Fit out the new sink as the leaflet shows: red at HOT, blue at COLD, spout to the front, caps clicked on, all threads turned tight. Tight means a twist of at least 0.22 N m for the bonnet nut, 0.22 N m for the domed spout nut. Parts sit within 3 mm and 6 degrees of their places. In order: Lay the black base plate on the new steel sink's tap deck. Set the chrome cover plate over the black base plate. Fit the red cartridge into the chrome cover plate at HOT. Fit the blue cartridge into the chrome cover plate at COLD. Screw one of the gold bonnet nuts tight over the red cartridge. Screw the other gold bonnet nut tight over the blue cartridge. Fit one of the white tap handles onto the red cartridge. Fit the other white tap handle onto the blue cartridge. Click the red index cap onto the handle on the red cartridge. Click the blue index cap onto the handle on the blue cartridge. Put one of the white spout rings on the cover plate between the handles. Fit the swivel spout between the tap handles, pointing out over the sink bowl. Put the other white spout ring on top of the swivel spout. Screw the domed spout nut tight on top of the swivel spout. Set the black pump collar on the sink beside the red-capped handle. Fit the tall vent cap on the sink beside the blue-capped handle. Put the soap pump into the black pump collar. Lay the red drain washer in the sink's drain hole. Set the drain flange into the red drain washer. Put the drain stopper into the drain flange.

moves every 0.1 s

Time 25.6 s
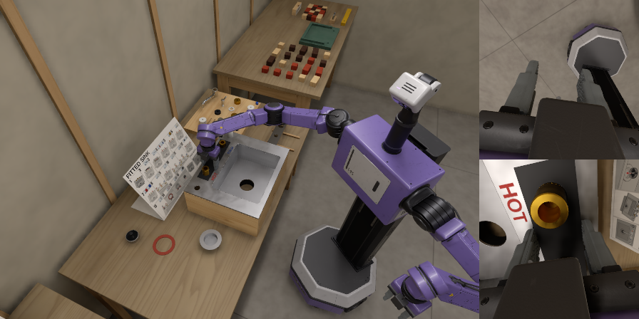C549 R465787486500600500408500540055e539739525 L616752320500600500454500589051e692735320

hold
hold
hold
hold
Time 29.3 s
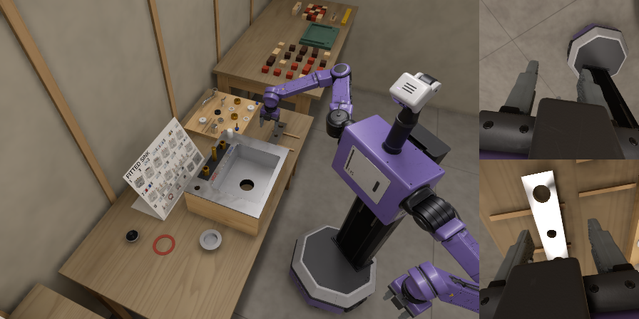C549 R541798564500600500408500539070e618715565 L617752320500600500454500589051e692735320

R539543538
R534544533
R525540525
R516531515
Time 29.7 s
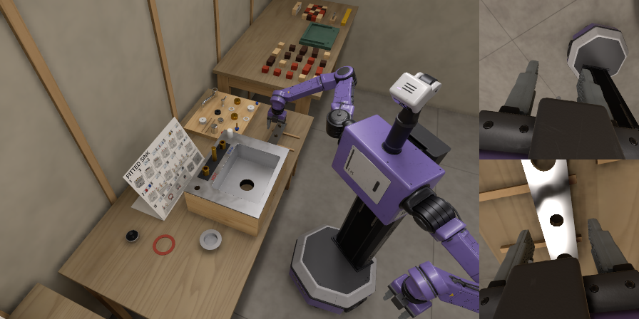C549 R551812575500600500408500539070e624717564 L617752320500600500454500589051e692735320

R508518507
hold
hold
R500500500
hold
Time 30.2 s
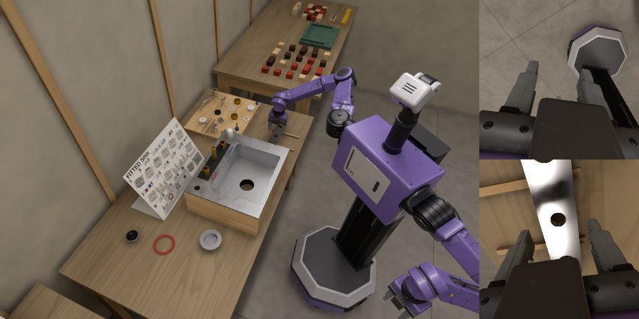C549 R552815576500600500408500539070e624719564 L617752320500600500454500589051e692735320

R500502500
R500512500
R500523499
R501530499
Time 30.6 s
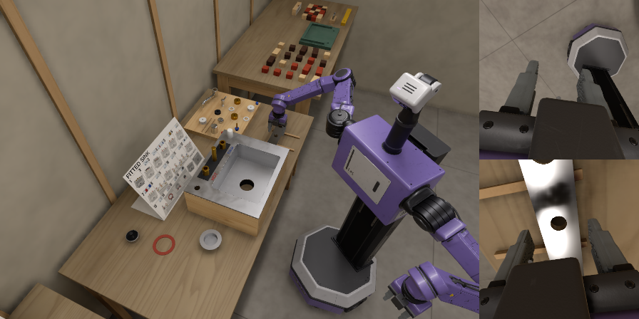C549 R552819576500600500408500539070e623720564 L617752320500600500454500589051e692735320

R500531499
R501522500
R500512500500501501500
hold
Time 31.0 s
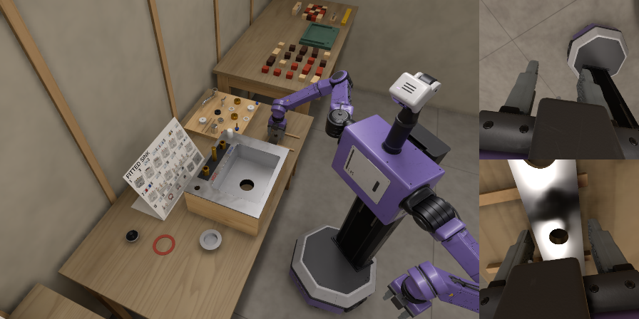C549 R552826576500600500408500539070e621724565 L617752320500600500454500589051e692735320

hold
hold
R500500500500500500460
R500500500500500500460
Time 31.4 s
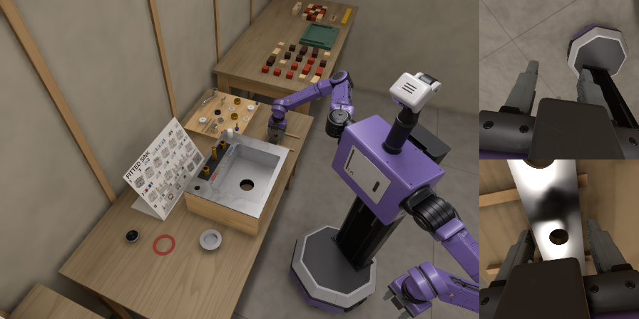C549 R552826576500600500408500540056e621725565 L617752320500600500454500589051e692735320

R500500499500500500460
R500500499500500500490
R500497499500500500490
R500484500500500500490
R499467499
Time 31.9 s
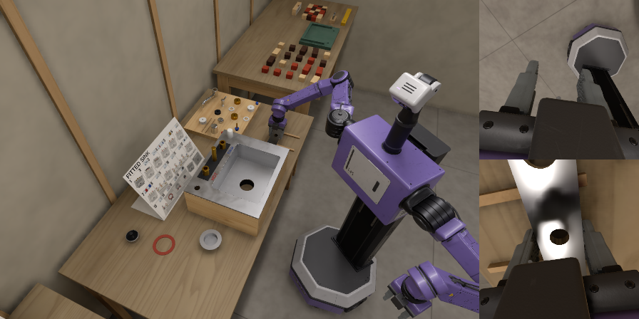C549 R552824576500600500408500540055e622724565 L616752320500600500454500589051e692735320

R497449497e511476495
R495437494e513470493
R491431489
R487430484
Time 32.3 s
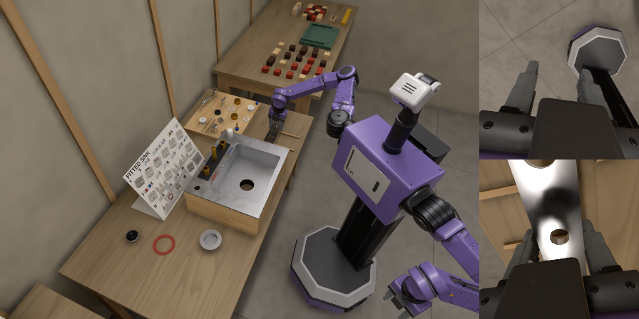C549 R550805573499600500408499540055e626716563 L617752320500600500454500589051e692735320

R480433478
R475437472
R469444465
R464451460e474488505
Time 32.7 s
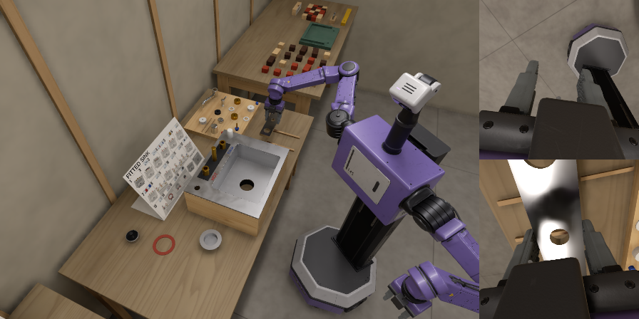C549 R543785564500600500408500540055e625710562 L617752320500600500454500589051e691735320

R459460455
R456468451
R454473449
R453475448
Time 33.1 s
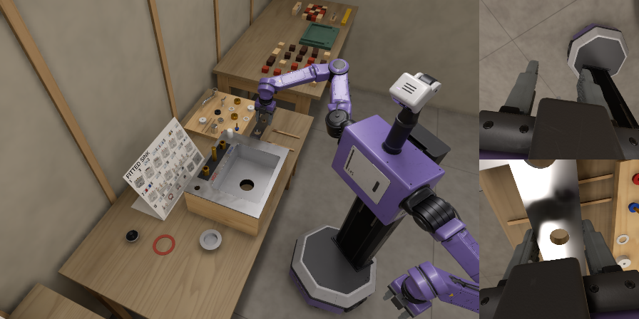C549 R529774549500600500408500540055e613709564 L617752320500600500454500589051e692735320

R453476448e443506504
R453476448e439507500
R453477447e437510496
R453477447
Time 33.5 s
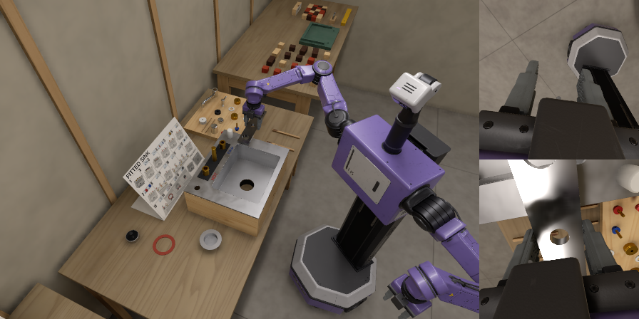C549 R514767532500600500408500540055e594711565 L617752320500600500454500589051e692735320

R453479447
R453480447
R452482447
R452483447e430536466 Le500500499
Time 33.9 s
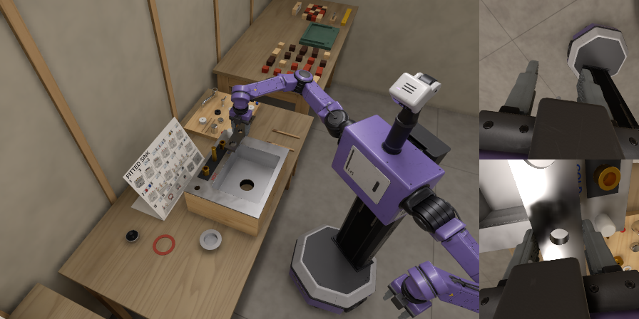C549 R499760515500600500408500540055e572719560 L617752320500600500454500589051e692735320

R453487447e435528460 Le501500500
R456491450e443516459
R465499460
R476506473
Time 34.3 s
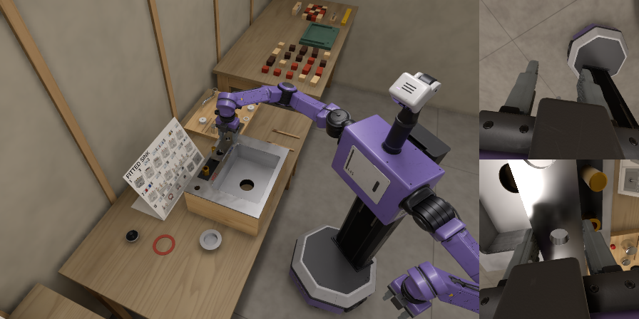C549 R486758500501600500408501540055e553727547 L616752320500600500454500589051e692735320

R487508486
R495506495
hold
hold
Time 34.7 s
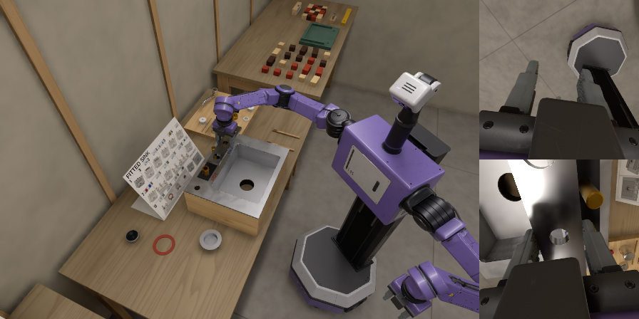C549 R483760498500600500408500540055e550728544 L617752320500600500454500589051e692735320

hold
hold
R491500500
R482500500
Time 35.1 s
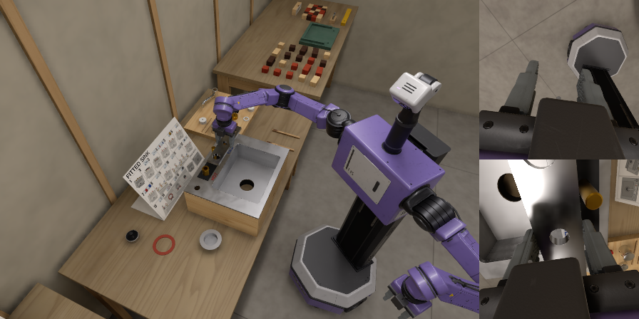C549 R482760498500600500408500540055e550728544 L617752320500600500454500589051e692735320

R472501499
R469501498
R470502498
R474501499
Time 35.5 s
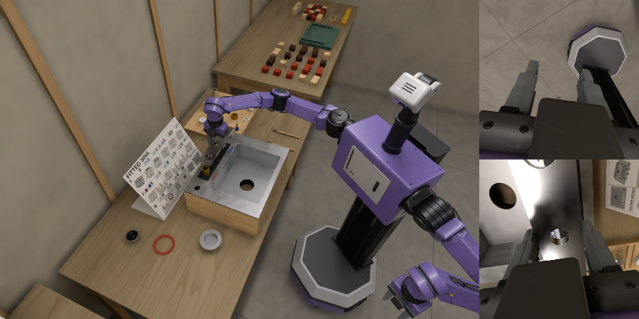C549 R473761497500600500408500540055e545728537 L616752320500600500454500589051e692735320

R483503500
R491504500
R497506500
R500506500
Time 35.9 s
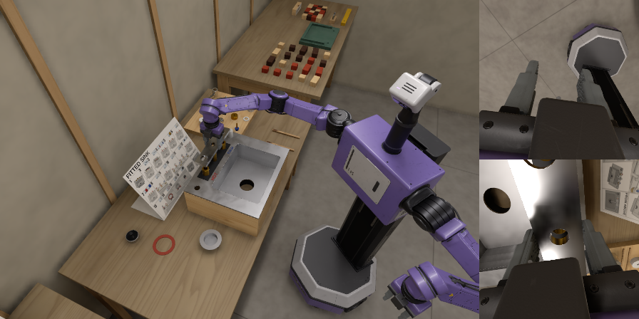C549 R470763497500600500408500540055e542728534 L616752320500600500454500589051e692735320

R500506500
R500505500
R500505500
R501507500
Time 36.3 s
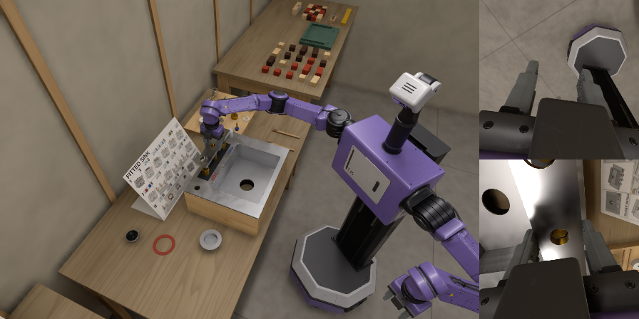C549 R469765497500600500408500540055e542729534 L617752320500600500454500589051e692735320

R501514500
R501522500
R500528500
R500530500
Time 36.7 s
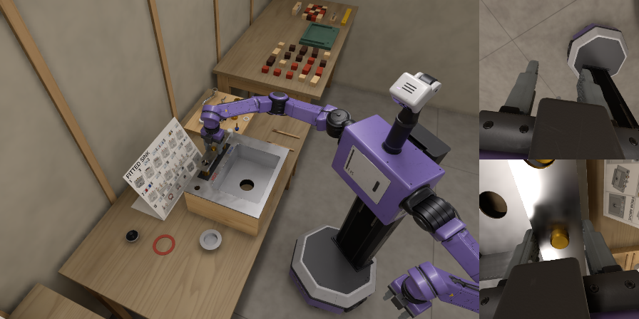C549 R470772497500600500408500540055e543731535 L617752320500600500454500589051e692735320

R500523500
R500515500
R501509500
R501509500
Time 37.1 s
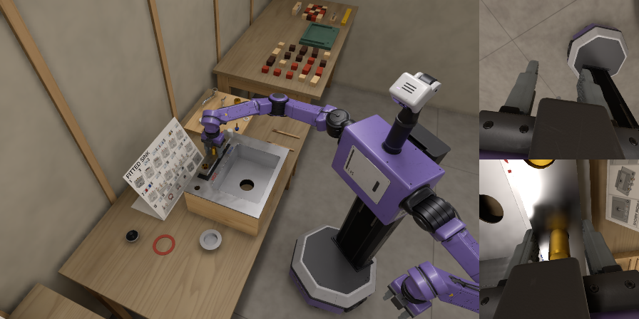C549 R470777497500600500408500540055e544733535 L617752320500600500454500589051e692735320

R501518500
R500526500
R500526500
R500517500
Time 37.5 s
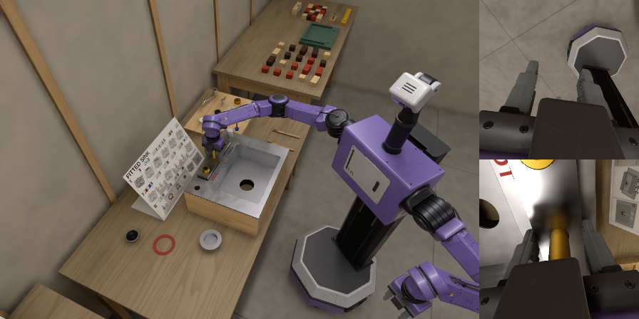C549 R470785497500600500408500540055e544736535 L616752320500600500454500589051e692735320

R500508500
hold
hold
hold
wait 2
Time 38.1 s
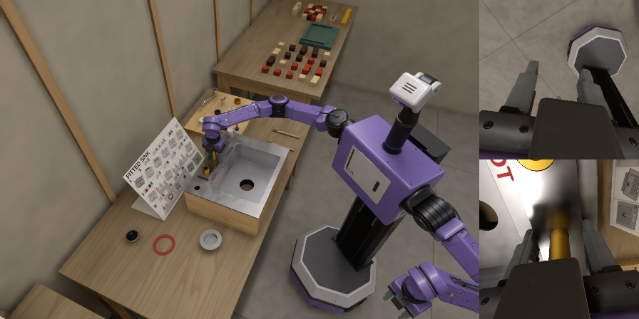C549 R470786497500600500408500540055e544736535 L617752320500600500454500589051e692735320

R500501500500500500515
hold
hold
hold
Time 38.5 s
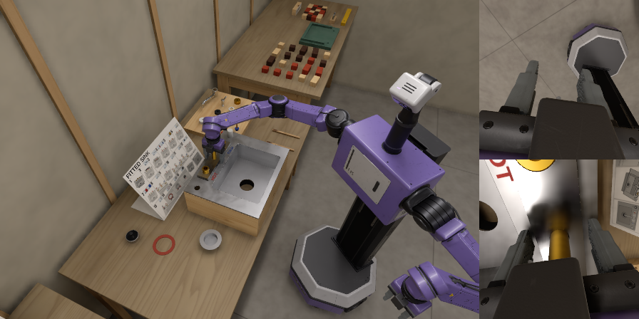C549 R470786497500600500408500540070e544736535 L617752320500600500454500589051e692735320

R501497500
R501485502500498500500
R501470504500495500497
R503457511500487500500
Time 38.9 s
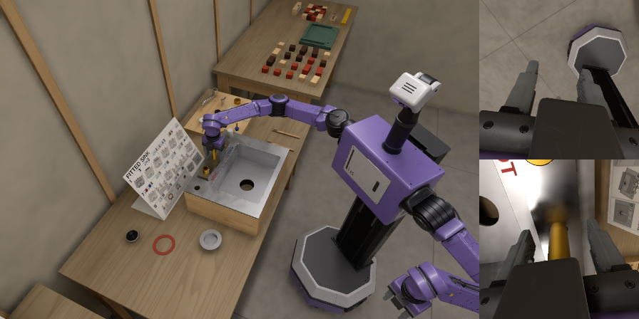C549 R470781498499600500407500537067e544735536 L616752320500600500454500589051e692735320

R506452519500477500496
R509458530500465500500
R511468539501455499495
R512482545501448499500
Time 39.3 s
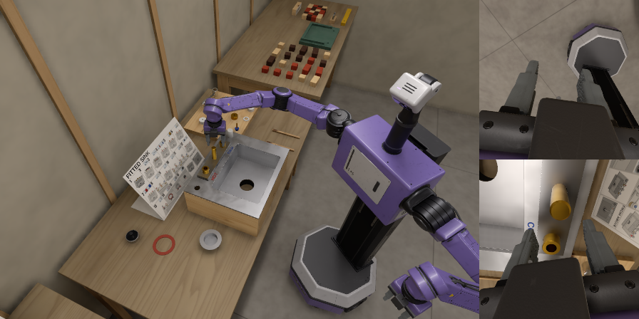C549 R472769505499600500400499507059e547729540 L617752320500600500454500589051e692735320

R512492547500444499496
R513499549500442499500
R513502550500441500496
R514504550500441500500
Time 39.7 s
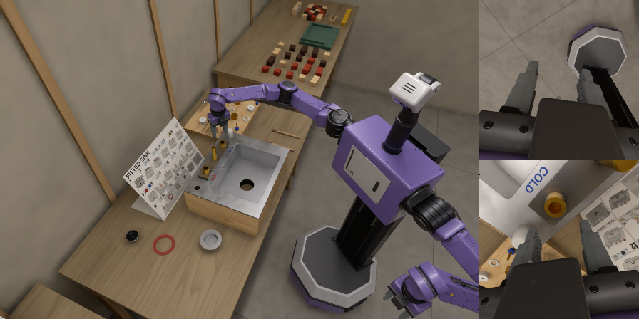C549 R476767523500600500420500440051e554726548 L617752320500600500454500589051e692735320

R514505550500440500495
R514505549500440500500
R514504549500440500496
R514504549500441500500
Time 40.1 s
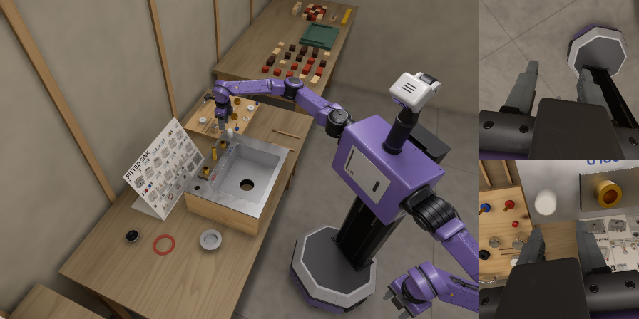C549 R480769538500600500474500403042e561725554 L617752320500600500454500589051e692735320

R513504550500441500496
R513506550500441500500
R513508550501441500496
R513517548501443500500
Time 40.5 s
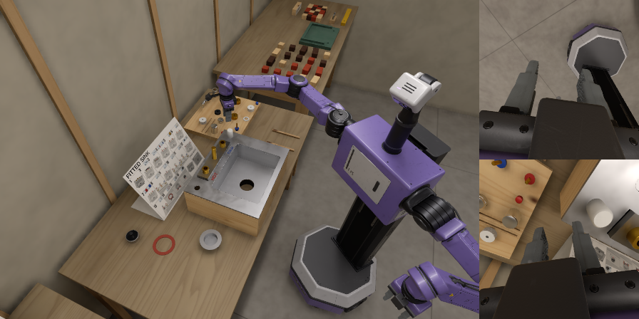C549 R484771555500600500538500407034e567725557 L617752320500600500454500589051e692735320

R513527545501446500500e514497507
R511541539500453500500e510497505 Le500499500
R509553532500461500497
R506562524500472500500
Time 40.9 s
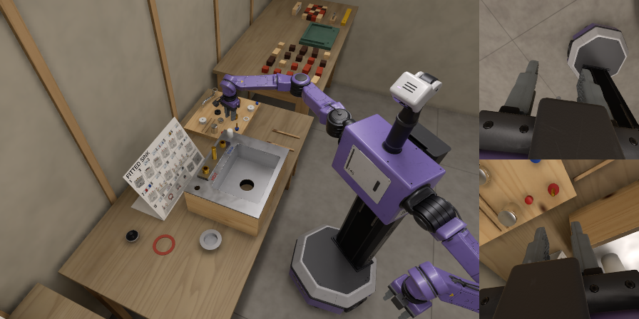C549 R487784567500600500579500438031e571724559 L617752320500600500454500589051e692735320

R504565516500481500500
R503558509
R502547504500495501500
R501529501500498501500
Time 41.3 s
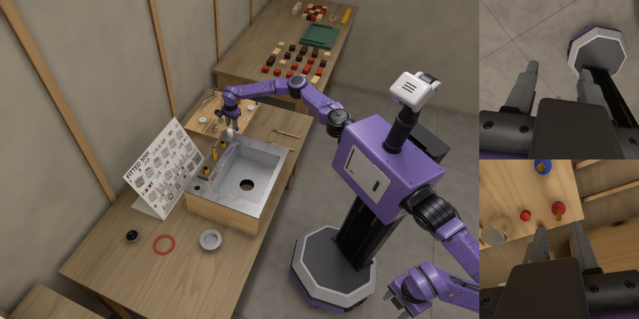C549 R488802570500600500586500449031e569726558 L616752320500600500454500589051e692735320

hold
R500505500
hold
hold
